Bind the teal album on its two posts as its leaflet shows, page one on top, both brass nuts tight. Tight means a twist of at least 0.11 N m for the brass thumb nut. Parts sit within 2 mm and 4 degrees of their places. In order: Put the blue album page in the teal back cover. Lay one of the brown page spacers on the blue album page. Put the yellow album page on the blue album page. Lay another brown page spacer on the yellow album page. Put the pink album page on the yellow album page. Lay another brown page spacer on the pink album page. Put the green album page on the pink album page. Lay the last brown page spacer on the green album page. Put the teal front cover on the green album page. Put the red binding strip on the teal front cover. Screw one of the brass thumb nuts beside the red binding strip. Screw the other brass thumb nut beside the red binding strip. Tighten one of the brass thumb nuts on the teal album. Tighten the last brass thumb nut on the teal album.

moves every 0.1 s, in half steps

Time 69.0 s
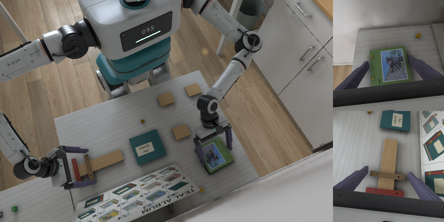C566 R425754300550584520537500407128e357660342 L558751312527582449412500453128e582685407

L487462514500512500500
L474458526500522500500
L467466534500530500500
L462480538500536500500e528476536
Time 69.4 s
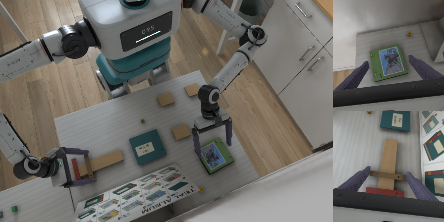C566 R425754300550584520537500407115e357660342 L553743317519582446406500466128e587681412

L461490541500538500500e525484537
R500498500 L459494541502538499500e523490538
R500488500 L459496541503536501500e519490535
R505474502 L460498543501536502500e517488534
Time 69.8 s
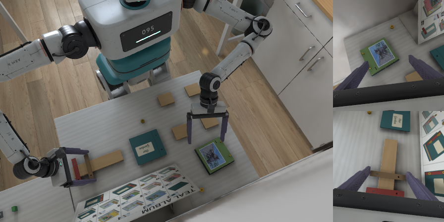C566 R425753300550584520537500407115e357659342 L544742326503582443400500494128e592678420

R525462513 L460498543500536500500
R549456527500498500500 L461498545500538500500
R570466537 L461498545503538501500
R585484546500498500500 L461498545503536501500
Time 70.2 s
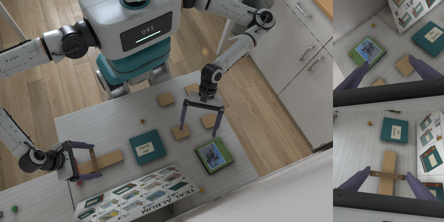C566 R435744306550584520538500407115e356656343 L535741336487582444403500523128e595675427

R594496551501496497500 L460498543500536500500
R596498551 L461496545500538500500
R596500551500498500500 L461496545502538499500
R595500549500498500500 L459498546503536501500e505484511
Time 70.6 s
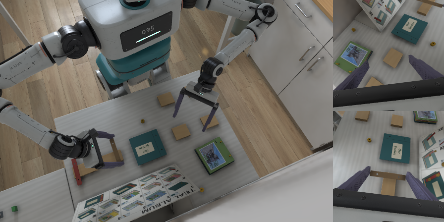C566 R455744317549584522540500408115e359668339 L527740346473582450413501549128e597673432

R597500543 L459498548501536502500e506482515
R599500538500496500500e560586461 L461496547500538500500
R601500533500496500500 L462498549502538499500
R604500525 L461500547502536499500
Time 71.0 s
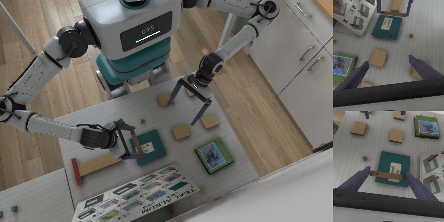C566 R477744325549584523542500409115e372687331 L518740357460583460430501572128e598670435

R604500521499498498500 L461502547501536502500
R604498514 L462502549501536502500
R605500505500498500500 L467508545500534500500
R606500498500498500500 L471512539500530500500
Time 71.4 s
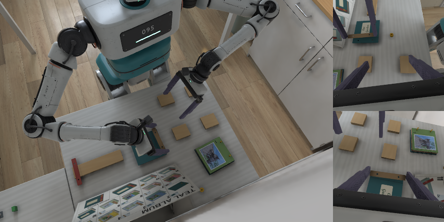C566 R500744328549584524543500410115e395700324 L510740367451583472452501588128e598670435

R608500493 L479518528503522501500
R606500489499498498500 L489518515502512499500
R605500486 L496512506500504500500
R605498481
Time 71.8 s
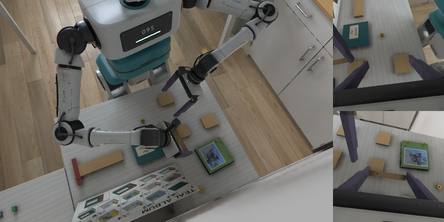C566 R524744326548584525545501411115e419704320 L507744371448583478462500592128e597672433

R605498481499498498500
R604500484
R604502484
R605500481497500499500
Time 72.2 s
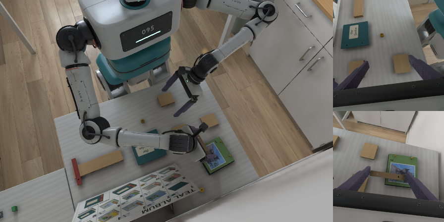C566 R547744323548584526547501412115e443700322 L507744371448583478461500592128e597672434

R596502481497498499500
R584504484
R558510488
R531514491
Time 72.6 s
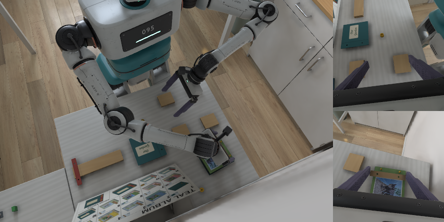C566 R564744321547584527548501412115e463692328 L507744371448583478461500592128e597672434

R510512493
hold
hold
hold
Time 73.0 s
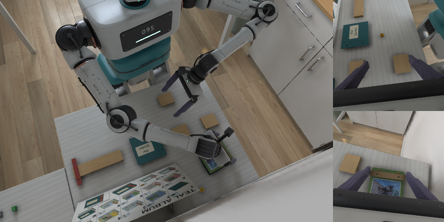C566 R566746320548584526547500412115e464692329 L507744371448583478461500592128e597672434

hold
R507502501
R513506505
R517506510
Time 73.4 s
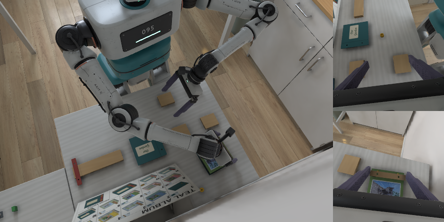C566 R568747321548584526547500412115e465692329 L507744371448583478461500592128e597672434

R517506508
R510506504
R503508501
R500510500
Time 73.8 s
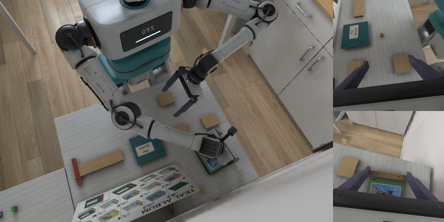C566 R570749322548584526547500412115e468691331 L507744371448583478461500592128e597672434

R500512500
R500516500
R500518500
R500510500
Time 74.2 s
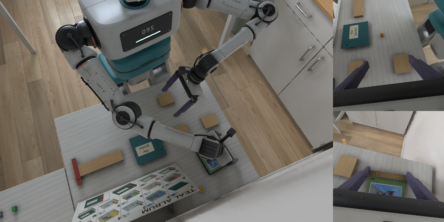C566 R570751322548584526547500412115e468692332 L507744371448583478461500592128e597672434

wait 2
R500504500
R500502500
R500500500497500499500
R499502503495500498500
R499504503
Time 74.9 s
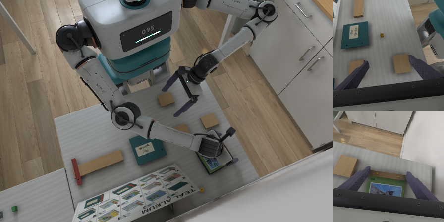C566 R570751322549584524547498412115e467693331 L507744371448583478461500592128e597672434

R500508500
R502504499
hold
hold
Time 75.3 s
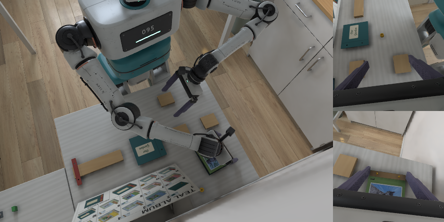C566 R570752322549584524547498412115e467693332 L507744371448583478461500592128e597672434

hold
R500500500499500498510
R500500500500500500508
hold
R500500500500500500500
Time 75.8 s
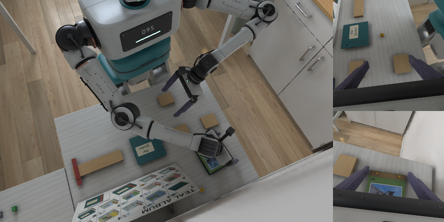C566 R570752322549584524547498412124e467693332 L507744371448583478461500592128e597672434

R500492500
R500480500
R483466501500500500505
R455458502
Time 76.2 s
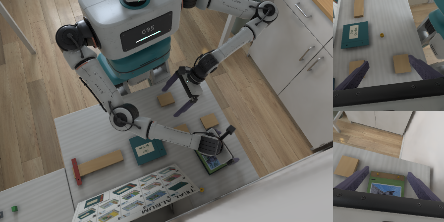C566 R569748322549584524547498412123e464693329 L507744371448583478461500592128e597672434

R425466504500502500500
R405482506e400536464
R393494509
R390498508503500501500
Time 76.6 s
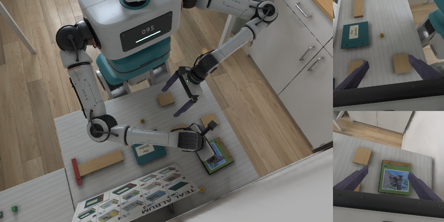C566 R553743323550584523546497411128e443699322 L507744371448583478461500592128e597672434

R390500508503502501500
R390502508
R388504508503500501500
R390502508
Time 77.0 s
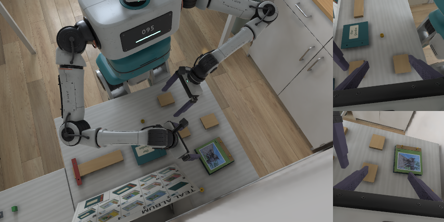C566 R529743324550584522545497411128e419702319 L507744371448583478461500592128e597672434

R389502506503500501500 L498500494
R391500505503502501500 L495500483
R390502501 L488500462
R389502495 L482500438e480498437
